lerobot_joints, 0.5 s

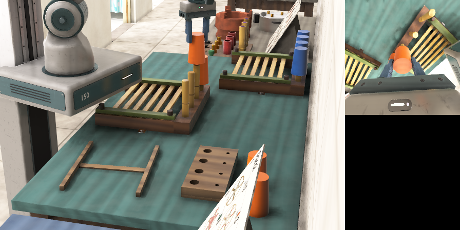R joints -32 24 32 118 -18 43 107, 282 370 1030, -1 0 -100, -52 -86 1, 48. Torso joints 601. Base. Camera 1192 -1211 1542, -49 78 -40, 84 54 0
{"j1.pos": -32.3, "j2.pos": 24.5, "j3.pos": 32.0, "j4.pos": 117.6, "j5.pos": -18.5, "j6.pos": 43.1, "j7.pos": 107.0, "grip.pos": 44, "t1.pos": 600.8, "forward.pos": 0.0, "left.pos": 0.0, "turn_left.pos": 0.0}

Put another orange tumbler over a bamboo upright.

{"j1.pos": -35.3, "j2.pos": 28.8, "j3.pos": 28.7, "j4.pos": 119.3, "j5.pos": -22.1, "j6.pos": 37.4, "j7.pos": 110.1, "grip.pos": 38, "t1.pos": 600.7, "forward.pos": -0.1, "left.pos": 0.0, "turn_left.pos": 0.0}
